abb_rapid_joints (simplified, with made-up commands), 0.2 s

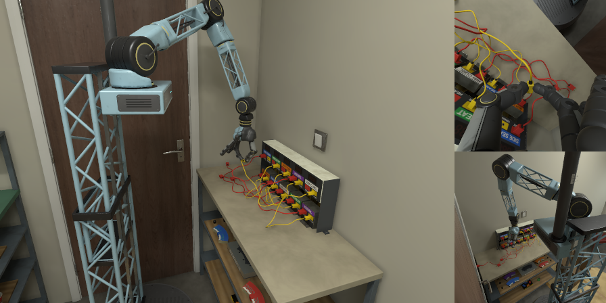R joints -54 64 -27 115 -99 -24 0, 529 280 208, 1 0 -100, -79 62 0, 7, tips 0 -15 175, 30 121 160, 0 15 177, -30 117 164. Torso joints 954. Base. Camera 285 -1076 737, 11 94 -34, 99 -11 2
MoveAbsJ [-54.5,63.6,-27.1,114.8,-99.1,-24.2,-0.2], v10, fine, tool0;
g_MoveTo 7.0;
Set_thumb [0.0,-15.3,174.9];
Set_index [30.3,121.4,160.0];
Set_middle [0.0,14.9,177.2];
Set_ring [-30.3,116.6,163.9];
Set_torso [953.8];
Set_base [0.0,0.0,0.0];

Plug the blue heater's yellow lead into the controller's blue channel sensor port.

MoveAbsJ [-52.0,62.2,-23.9,115.2,-86.9,-20.6,-3.8], v150, fine, tool0;
g_MoveTo 0.0;
Set_thumb [0.0,8.0,163.5];
Set_index [30.3,121.2,160.0];
Set_middle [0.0,-21.5,156.7];
Set_ring [-30.3,121.5,159.1];
